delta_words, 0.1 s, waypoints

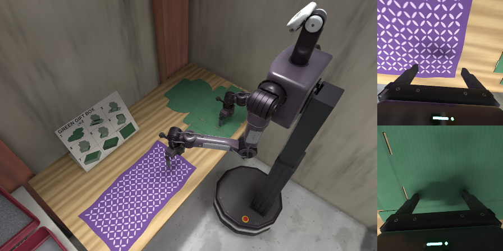R 271 1278 1111, -1 100 0, 64 0 77, 110. L -55 1177 739, 0 100 0, 63 0 78, 110. Base. Camera 2073, 1 77 64, 100 -1 0

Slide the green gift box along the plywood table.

R right 2 down 2 near 6 tipaway 0 L right 1 tipaway 0 B500500500
